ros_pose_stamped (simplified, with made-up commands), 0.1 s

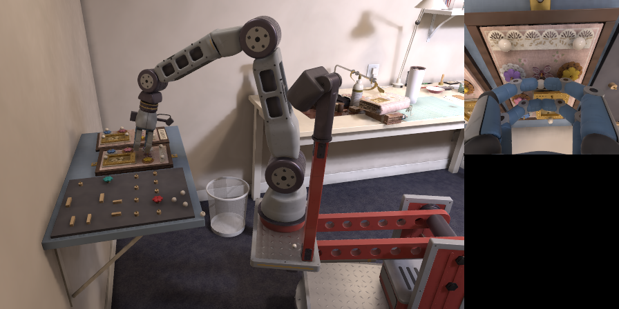R 820 -40 858, 24 10 -97, -34 94 1, 7, tips 19 -12 131, 18 11 131, -18 6 130, -18 -6 130. Base. Camera 387 1019 1382, 9 -89 -44, -99 -11 0
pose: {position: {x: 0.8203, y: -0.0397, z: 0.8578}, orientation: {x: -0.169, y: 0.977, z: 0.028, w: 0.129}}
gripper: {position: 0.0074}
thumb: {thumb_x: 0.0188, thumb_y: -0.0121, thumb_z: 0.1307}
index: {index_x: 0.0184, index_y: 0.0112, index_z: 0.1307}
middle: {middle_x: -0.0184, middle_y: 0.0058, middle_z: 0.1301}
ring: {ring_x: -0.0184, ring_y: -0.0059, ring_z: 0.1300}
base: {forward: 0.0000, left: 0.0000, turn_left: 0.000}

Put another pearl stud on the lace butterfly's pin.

pose: {position: {x: 0.8183, y: -0.0399, z: 0.8548}, orientation: {x: -0.169, y: 0.977, z: 0.028, w: 0.129}}
gripper: {position: 0.0000}
thumb: {thumb_x: 0.0188, thumb_y: -0.0079, thumb_z: 0.1285}
index: {index_x: 0.0184, index_y: 0.0041, index_z: 0.1267}
middle: {middle_x: -0.0184, middle_y: 0.0006, middle_z: 0.1270}
ring: {ring_x: -0.0184, ring_y: -0.0009, ring_z: 0.1269}
base: {forward: 0.0002, left: 0.0001, turn_left: 0.000}
